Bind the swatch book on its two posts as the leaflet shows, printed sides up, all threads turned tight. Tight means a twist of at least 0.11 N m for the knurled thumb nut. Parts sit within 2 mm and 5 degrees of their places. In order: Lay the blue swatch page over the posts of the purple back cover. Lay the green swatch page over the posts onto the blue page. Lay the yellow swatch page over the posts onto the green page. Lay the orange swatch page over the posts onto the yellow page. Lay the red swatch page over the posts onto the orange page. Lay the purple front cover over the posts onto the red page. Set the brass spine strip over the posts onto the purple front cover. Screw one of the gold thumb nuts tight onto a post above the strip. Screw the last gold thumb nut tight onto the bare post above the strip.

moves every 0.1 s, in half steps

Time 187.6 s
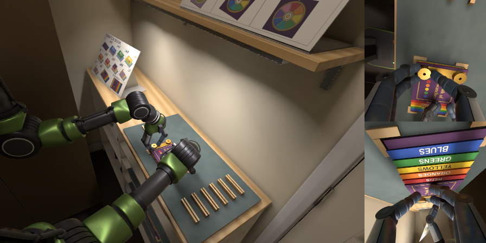C538 R507649387464574556416499446015t500484645i512516647m488516647e461603277 L486650396500600500581500559017t500518644i512483646m488485646e394608352

L498498500500418500500t500502500i500498500
L498498500500382500500
L500498502500370500500
L500498500502368500500
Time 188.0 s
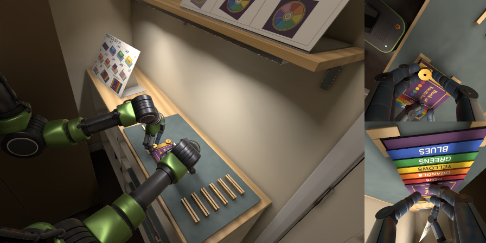C538 R507649387464574556416499446015t500484645i512516647m488516647e461603277 L486650396500600499544501590021t500520645i512481646m488483646e398607353

L500498500502368500500
L500498500500368500500t500499500
L500498500500374502500t500498501i500502501m500498501
L500498500500412502500t500497500i500503500m500502500
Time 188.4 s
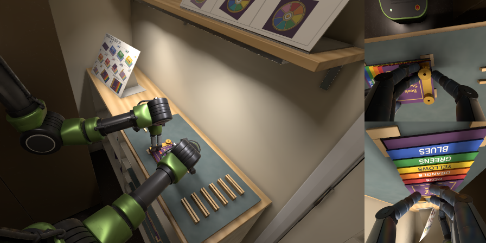C538 R507649387464574556416499446016t500484645i512516647m488516647e461603277 L486650396501600500457501590021t500520645i512481646m488483646e410605357

L500498498500462502500t500488496i500510497m500509497
L498500498498530500500t500480491i500516494m500517494
L498500498498584500500t500484493i500513495m500512496
L500498498500618500500t500487495i500511496m500509497
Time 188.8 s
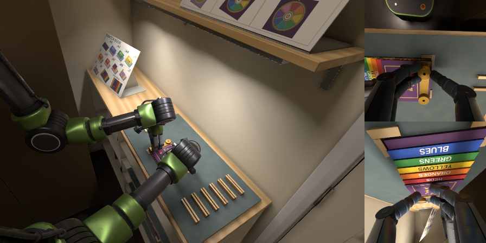C538 R508649387463574556416499446016t500484645i512516647m488516647e461603277 L486650396501600499459501591014t500517644i512484646m488487645e410605357

L500498498502632500500t500490496i500510497m500507498
Ri500503501 L498498498502634500500t500491497i500508497m500506498
L498498498502634500500t500492498i500507498m500505499
L498498498502634498500t500493498m500504499
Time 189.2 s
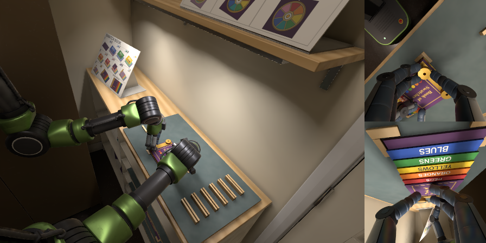C538 R507649387464574556416499446016t500484645i512516647m488516647e461603277 L486650396499600499536501593015t500517644i512484646m488486645e399607354

L498498500502628498500t500495498i500505498m500503499
L500498500501590496500t500498499i500502499m500501499
L500498502501540496500t500500499i500499500m500499500
L498498500500470498500t500502500i500498500m500498500
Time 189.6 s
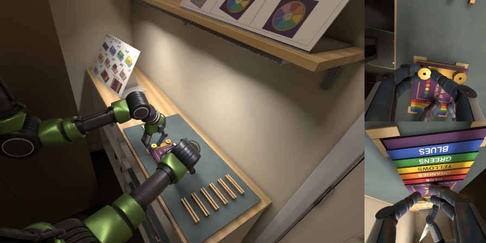C538 R507649387464574556416499446016t500484645i512516646m488516647e461603277 L486650396500600500581500559017t500518644i512483646m488485646e393608352

L498498500500416500500t500502500i500498500m500498500
Ri500503502 L498500500500382500500
L500498502502372500500
L500498500502368500500
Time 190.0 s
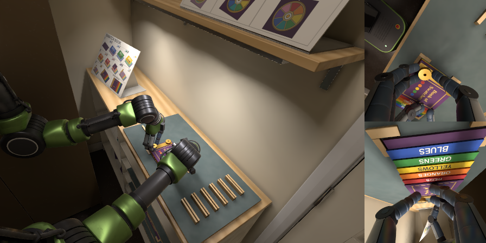C538 R507649387464574556416499446016t500484645i512516646m488516647e461603277 L486650396500600499544501590021t500520644i512481646m488483646e398607353

L500498500500368500500
L500498500500368500500t500499500
L500498500500374502500t500498501i500502500m500500501
L500498500500412502500t500497500i500503500m500502500
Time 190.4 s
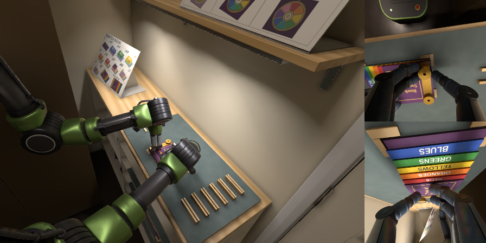C538 R507649387464574556416499446016t500484645i512516647m488516647e461603277 L486650396501600500457501590021t500520645i512481646m488483646e410605356

L498498498498462502500t500488496i500510497m500509497
L498500498498530502500t500480491i500516494m500516494
L500500498498584500500t500485493i500513495m500512495
L500498498500620500500t500488495i500512496m500509497
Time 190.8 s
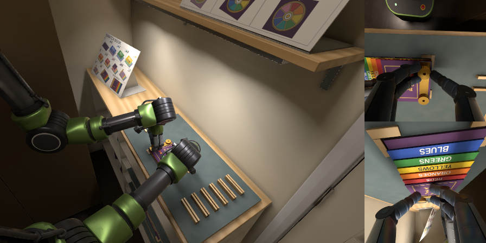C538 R508649387463574556416499446016t500484645i512516647m488516647e461603277 L486650396500600500451500587014t500516644i512484646m488486645e411605357

L500498498502632500500t500490497i500510497m500507498
L498498498502634500500t500491497i500509497m500506498
L498498498502634498500i500508497m500506498
L498498498502634498500t500492498i500507498m500505499
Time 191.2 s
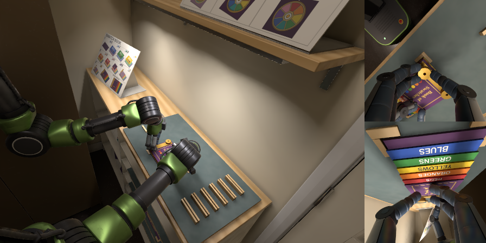C538 R507649387463574556416499446016t500484645i512516647m488516647e461603277 L486650396499600499536501593015t500517644i512484646m488486645e399607354

L498498500501626496500t500494498i500505498m500504499
L500498500501590496500t500498500i500502500m500501500
Lt500501500i500499500m500499500
Ri500503501 L500498500502516498500t500502500i500498500m500498500
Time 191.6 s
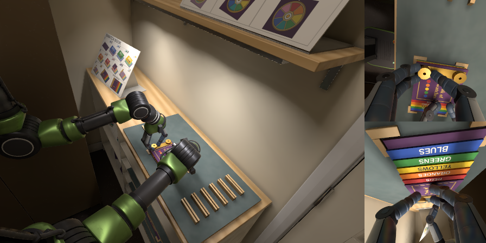C538 R507649387464574556416499446015t500484645i512516647m488516647e461603277 L486649396500600500581500559017t500518645i512483646m488485646e393608352

Lt500502499i500498499m500498499
hold
Li500499500
L498500500
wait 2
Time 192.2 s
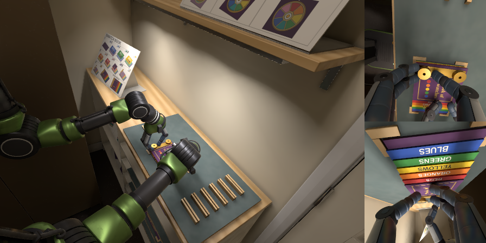C538 R507649387464574556416499446016t500484645i512516646m488516647e461603277 L486650396501600500582499557022t500520644i512480646m488482645e393608352

Lt500501500i500499500m500499500
Lm500498500
hold
Ri500503502 L500502500m500499500
L500506500t500501501i500498500m500497501
L500508498t500502501
R500500498 L500500498t500502501m500497501
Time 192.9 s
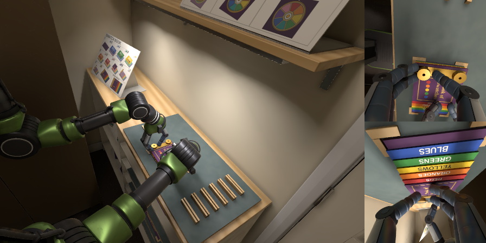C538 R507649387464574556416499446015t500484645i512516647m488516647e461603277 L486650396501600500582499557025t500522645i512479646m488480646e393608352

L498498498i500498501
R500500500 Lt500502501m500497501
hold
hold
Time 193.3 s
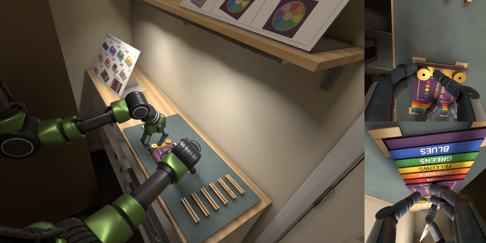C538 R508649387464574556416499446016t500484645i512517647m488516647e461603277 L486650396501600500582500557028t500523645i512477646m488478646e393608352

hold
R496504499i500502500 L498500498500456500500t500499500i500501500m500501500
R496506499 L498500498498412500500t500497499i500502499m500502499
Ri500502500 L498500498498378500500t500494498i500505499m500505499
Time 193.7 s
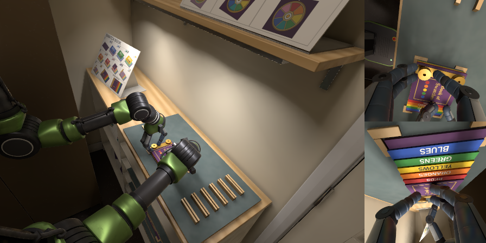C538 R508649387464574556416500446016t500484645i512517647m488516647e461603277 L486650396500600499568500573028t500523645i512478646m488478646e394607352

R498506498 L500498498500370500500t500500501i500501500m500501500
Ri500502501 L500498500500368502500t500502501i500499501
L500498500500366502500
L500498500500366502500
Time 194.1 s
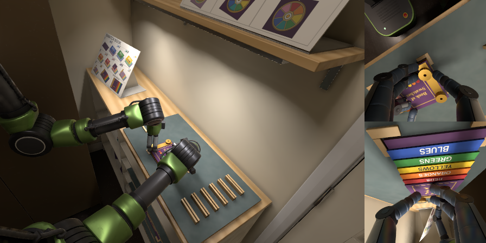C538 R508649387464574556416499446016t500484645i512517646m488516647e461603277 L485650396501600499495501600026t500522646i512479647m488479646e404606355

Ri500501501 L500498498500374502500t500496500i500504500m500503500
L500496498500412502500t500496499i500503499m500502500
L500496498500462502500t500488496i500509497m500508498
L500498500500532500500t500497499i500502499m500501499
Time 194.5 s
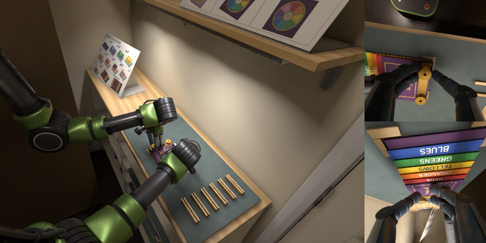C538 R508649387463574556416499446016t500484645i512517646m488516647e461603277 L485650396501600500442500582022t500520645i512481646m488481646e413604357

L500500498500586500500t500491497i500507498m500507498
L500500498500620500500t500486495i500510497m500509497
L500498498500630500500
Ri500501501 L500498498500632500500
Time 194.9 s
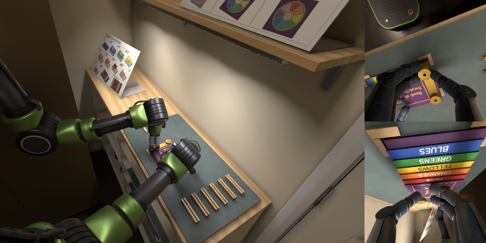C538 R507649387464574556416499446016t500484645i512516646m488516647e461603277 L486650396500600499497501600016t500517644i512485645m488485645e404606355

L502498498502632498500t500488495i500507498m500507498
L500498498502634498500t500489496m500506498
Ri500500501 L500498498501626496500t500492497i500505499m500504499
L500498498501588496500t500497499i500502499m500501499
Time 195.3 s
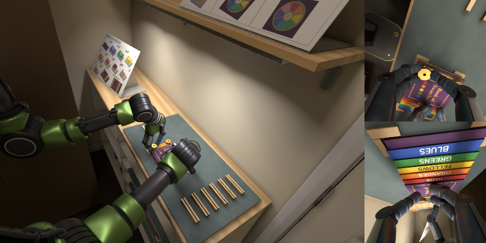C538 R508649387463574556416499446016t500484645i512516646m488516647e461603277 L486650396499600499569501572016t500517644i512485646m488485645e395607353

L500498498501538496500t500501500i500499500m500499500
L500498498500470498500t500502500i500498500m500498500
L500500498498416500500t500502500
L500500498498382500500
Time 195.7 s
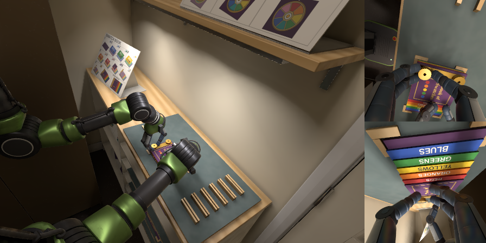C538 R507649387464574556416499446015t500484645i512516647m488516647e461603277 L486650396500600499568501574020t500520645i512483646m488483645e394607352

L498498500500370500500
L498498500502368500500
L500498500502368502500
L500498500500368502500
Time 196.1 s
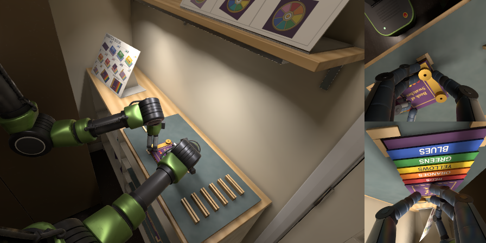C538 R507649387463574556416499446016t500484645i512516647m488516647e461603277 L485650396501600500495501600021t500521645i512482646m488482646e404607355

L500498500500374502500t500498501i500501501m500501501
L500498500500412502500t500499500i500501500m500500501
L500498498500462502500t500491497i500507498m500506498
Ri500500501 L500498498498532500500t500482492i500514495m500514495
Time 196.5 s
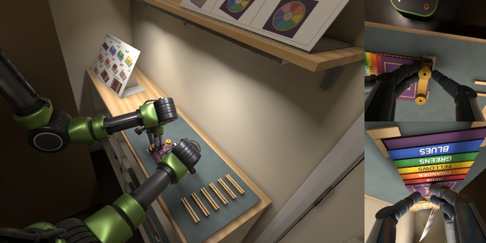C538 R508649387463574556416499446016t500484645i512516647m488516647e461603277 L486650396501600501442500582020t500520645i512483646m488482646e413604357

L500500498498584500500t500484494m500512496
L500498498500618500500t500487495i500510496m500508497
L500498498502630500500
L500498498502634498500t500489496i500509497m500507498
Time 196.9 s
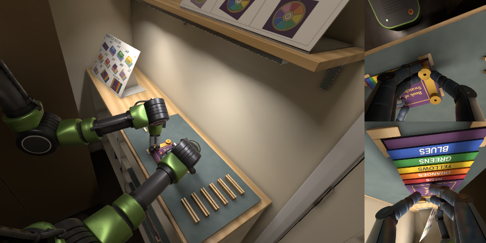C538 R508649387463574556416499446016t500484645i512516647m488516647e461603277 L486650396500600499486501599015t500517644i512485646m488485645e404606355

L500498498502636498500i500508497m500506498
L500498498502634498500t500490496
L500498498502626498500t500493498i500506499m500504499
L500498498501590496500t500497499i500502499m500502499
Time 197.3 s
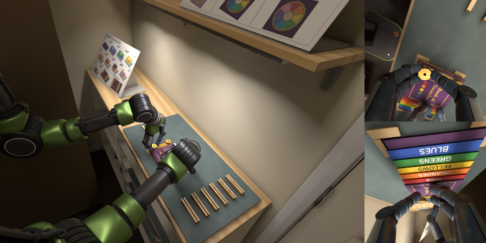C538 R508649387463574556416499446016t500484645i512516647m488516647e461603277 L486650396499600499569501573016t500518644i512485646m488485645e395607353

L500498500501540496500t500501500i500499500m500499500
L500498500500472498500t500502500i500498500m500498500
L500498500500416500500m500498500
L500498500500382500500
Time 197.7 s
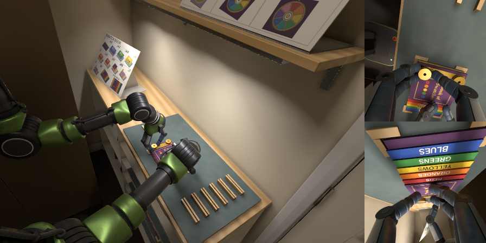C538 R507649387464574556416499446015t500484645i512516647m488516647e461603277 L486650396500600499568501574020t500520644i512483646m488483646e394607352

L500498500500370500500
Ri500501500 L500498500500368500500
L500498500500368500500
L498498498500368502500
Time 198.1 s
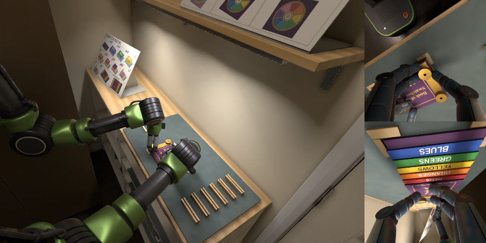C538 R508649387463574556416499446016t500484645i512516646m488516647e461603277 L486650396501600499495501600021t500520644i512483646m488483645e404606355

L498498498500374502500t500498501m500500501
L500498498500412502500t500498500i500503500m500501500
Ri500500501 L500498500500462502500t500489496i500509497m500508498
L500500500500530502500t500481491i500515494m500514494
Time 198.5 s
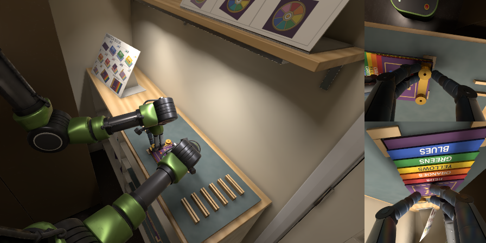C538 R508649387463574556416499446016t500484645i512517646m488516647e461603277 L486650396501600500442500582019t500519645i512483646m488483646e413604357

L500500500500584500500t500487495i500511496m500510497
L500498498500618500500t500490497i500509497m500507498
L500498498500630500500t500492498i500508498m500505499
L500498498502632500500
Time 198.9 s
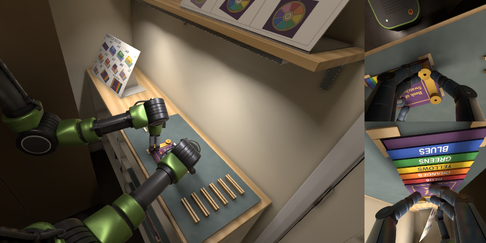C538 R507649387463574556416499446015t500484645i512516646m488516647e461603277 L486650396500600499497501600016t500518644i512485646m488486645e404606355

L500498498502634498500t500490497m500506498
L500498498502634498500
L500498498499626496500t500492498i500507498m500505499
L500498500501588496500t500497499i500502499m500502499
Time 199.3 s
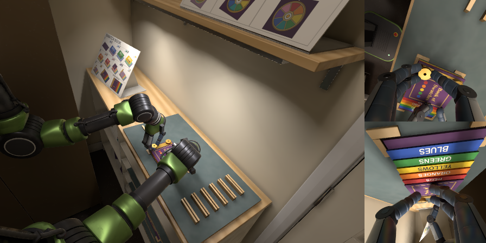C538 R507649387463574556416499446015t500484645i512516646m488516647e461603277 L486650396499600500563501578016t500518644i512485646m488486645e395607352

Lt500501500i500499500m500499500
L500500498500514498500t500502500i500498500m500498500
Lt500503500i500498500m500498500
hold
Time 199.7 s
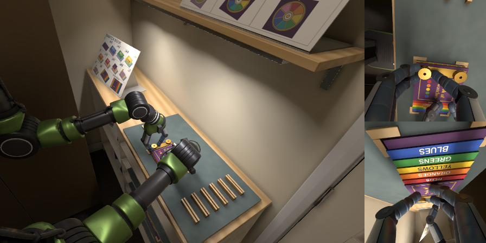C538 R507649387463574556416499446015t500484645i512516646m488516647e461603277 L486650396500600500582500557020t500520645i512482646m488483646e393608352

Lt500501500
Lt500499500
Ri500501501 L500498500500492500500
L498498500500456500500t500499500i500498500m500497500
L498498500500412500500t500501500i500497500
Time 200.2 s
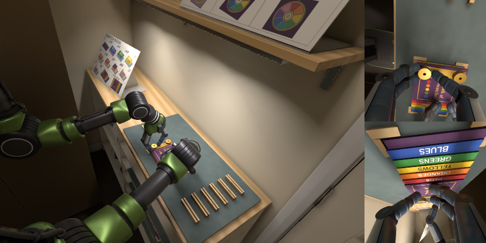C538 R507649387463574556416499446015t500484645i512516646m488516647e461603277 L486650396500600499578500563021t500520645i512482646m488482646e393608352

L498500500500382500500t500502501m500497501
L500498500500370500500
L500498500500368502500
L500498500500366502500m500499500
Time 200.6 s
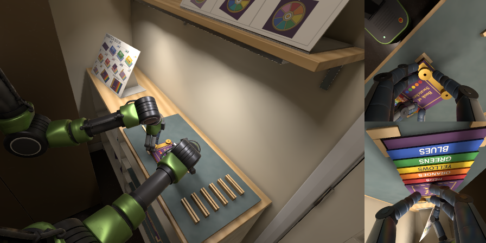C538 R508649387464574556416499446016t500484645i512516646m488516647e461603277 L486650396501600499525501597026t500522645i512479646m488479647e401607354

L500498500500368502500
L500498500500374502500t500496500i500504500m500504500
L498498500500412502500t500494498i500504499m500505499
L498498498500462502500t500497500i500503500m500503500
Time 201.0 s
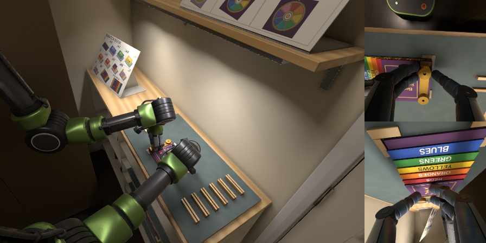C538 R508649387463574556416499446016t500484645i512516647m488516647e461603277 L486650396501600500450501586023t500521646i512480646m488480647e412605357

L498498498498530502500t500493498i500505499m500505499
L500498498498584500500t500490497i500508498m500507498
Ri500500501 L500500498500618500500t500494498i500504499m500503499
L500500498502630500500t500494498i500504499m500503499
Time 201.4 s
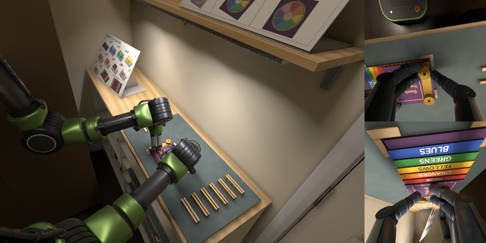C538 R508649387463574556416499446016t500484645i512516647m488516647e461603277 L486650396500600499477501597017t500518645i512483646m488484646e407606356

L500498498502634500500
L500498498502634498500
L500498498500634498500
L500498498501626496500t500496498i500503499m500502499
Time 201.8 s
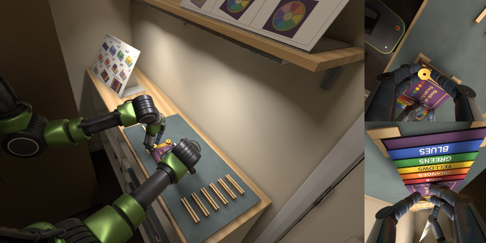C538 R508649387463574556416499446016t500484645i512516647m488516647e461603277 L486650396499600499554501584017t500518645i512484646m488484646e396607353

L500498498501588496500t500498500i500501500m500501500
L500498500501538496500t500501500i500499500m500499500
L498498500500470498500t500502500i500498500m500498500
L498500500498416500500t500503500i500497500m500497500
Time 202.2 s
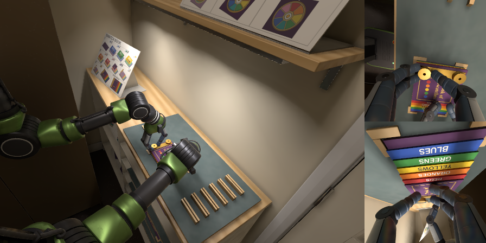C538 R507649387463574556416499446015t500484645i512516647m488516647e461603277 L486649396500600500580500560019t500519645i512482646m488483646e393608352

Ri500501501 L500500498498382500500
L500500500500370500500m500498500
L500498500502368500500
L500498500502368502500i500499500m500499500
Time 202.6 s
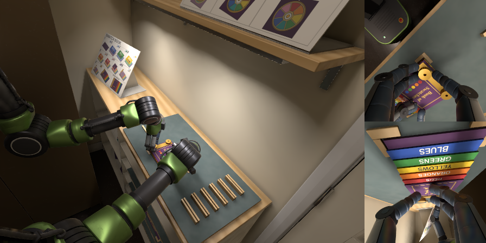C538 R508649387463574556416499446015t500484645i512516647m488516647e461603277 L485650396501600499515501599024t500521645i512480647m488481646e401607354

L500498500500368502500t500501500m500499500
L500498500500374502500t500497500i500503500m500503500
L498498500500412502500t500495498i500504499m500504499
L498498498500462502500t500497500i500503500m500502500
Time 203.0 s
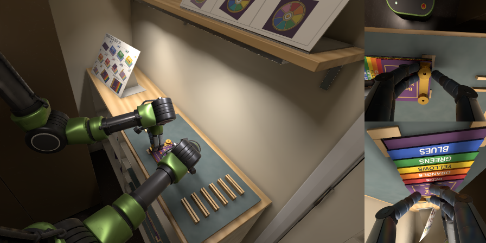C538 R508649387463574556416499446016t500484645i512516647m488516647e461603277 L486650396501600501445500583021t500520645i512481646m488482646e412605357

L498498498498530502500t500494498i500505499m500504499
L500500498498584500500t500489496i500509497m500508498
Ri500501500 L500500498500620500500t500493498i500506498m500505499
L500498498500632500500t500493498
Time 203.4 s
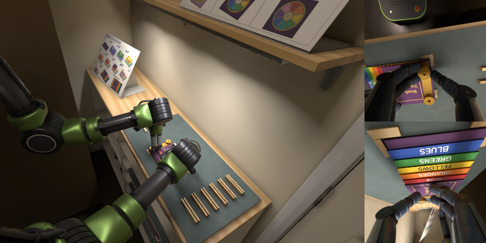C538 R508649387463574556416499446016t500484645i512516647m488516647e461603277 L486650396500600499467501595016t500517644i512484646m488485646e407606356

L500498498502634500500m500503499
L500498498502632498500t500491497i500506498m500505498
L500498498502632498500i500507498
L500498498501626496500t500493498i500505499m500504499
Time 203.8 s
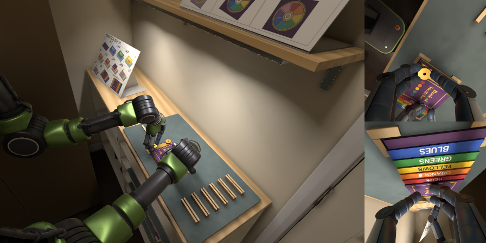C538 R508649387463574556416499446016t500484645i512516646m488516647e461603277 L486650396499600499554501584016t500518645i512484646m488485645e396607353

L500498500501590496500t500498500i500501500m500501500
Ri500500501 L500498500501540496500t500501500i500499500m500499500
L498498500500470498500t500502500i500498500m500498500
L498500498498416500500t500503500i500497500m500497500
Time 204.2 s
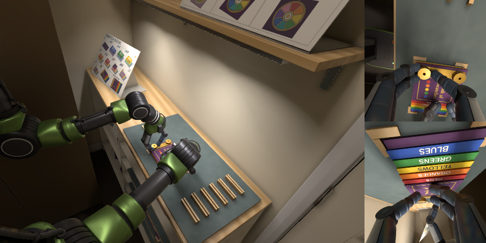C538 R507649387464574556416499446015t500484645i512516646m488516647e461603277 L486650396500600500578500563019t500519645i512482646m488483646e393608352

L498500500498382500500m500498500
L500498500500370500500
Ri500501502 L500498500502368500500
L500498500502368502500m500498500
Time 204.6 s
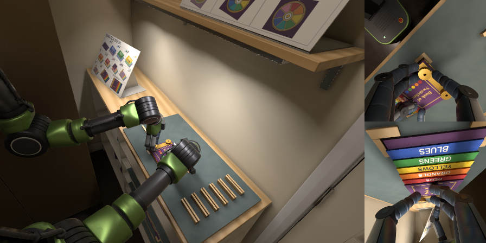C538 R507649387464574556416499446015t500484645i512516646m488516647e461603277 L486650396501600499515501599023t500521645i512480647m488481646e401607354

L500498500500368502500t500501500i500499500
Ri500501501 L500498500500374502500t500497500i500503500m500502500
L498498498500410502500t500495499i500504499m500504500
L498498498498462502500t500498500i500503500m500502500
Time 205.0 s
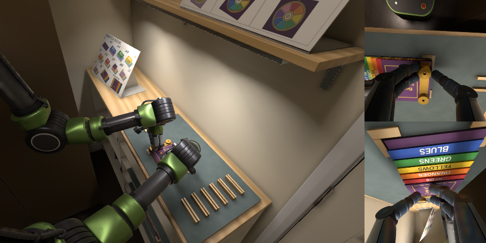C538 R508649387463574556416499446016t500484645i512516647m488516647e461603277 L486650396501600501445500583021t500519645i512482646m488482646e412605357

L498498498498530502500t500495498i500505498m500504499
L500500498498586500500t500489496i500508497m500507497
L500500498500618500500t500488495i500509497m500508497
Ri500501500 L500498498502630500500
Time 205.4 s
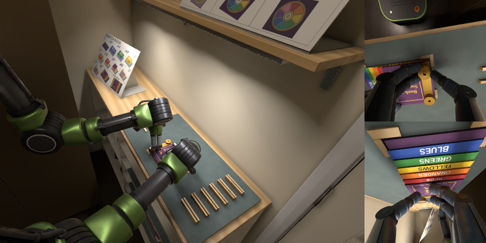C538 R508649387463574556416499446016t500484645i512516647m488516647e461603277 L486650396500600499477501597016t500517644i512484645m488485645e407606356

Ri500501500 L500498498502632500500t500489496
L500498498502634498500
L500498498500634498500
L500498498501626496500t500492497i500506498m500505498
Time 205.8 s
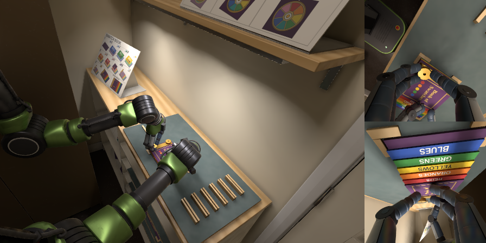C538 R508649387463574556416499446016t500484645i512516646m488516647e461603277 L486650396499600499554501584016t500517644i512484646m488485645e397607353

L500496500501588496500t500497499i500502499m500502499
L500496500501546496500t500501500i500499500m500499500
Lt500502500i500498500m500498500
Lt500502500
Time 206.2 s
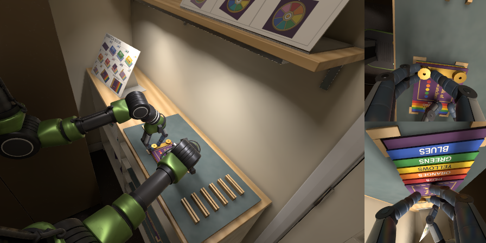C538 R507649387464574556416499446016t500484645i512516646m488516647e461603277 L486650396500600500582500557019t500519644i512482646m488483645e393608352

hold
Lt500500499
Ri500501501 L498500498t500499500
L498500498500494500500
L498500498500456500500
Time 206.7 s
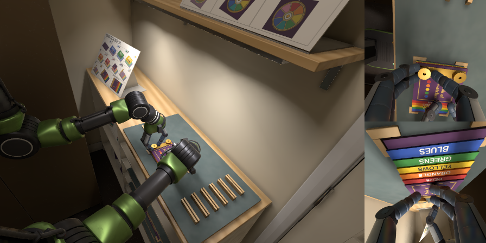C538 R507649387464574556416499446016t500484645i512516646m488516647e461603277 L486649396501600500581500559020t500519644i512482646m488482645e393608352

L498500498498414500500
L500500498500382500500
Ri500501502 L500500500500370500500
L500500500500366502500
